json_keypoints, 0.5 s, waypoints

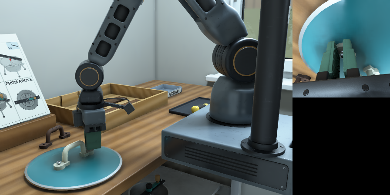R 352 266 46, 2 1 -100, -83 56 -1, 10. Base. Camera -207 797 368, 56 -79 -25, -81 -58 -1
{"arm": {"points": [350.0, 265.1, 166.3, 364.5, 257.4, 46.5, 339.6, 274.2, 46.2]}, "base": [0.0, 0.0, 0.000]}

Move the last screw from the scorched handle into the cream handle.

{"arm": {"points": [350.3, 265.5, 162.5, 363.6, 258.5, 42.7, 341.0, 273.8, 42.4]}}
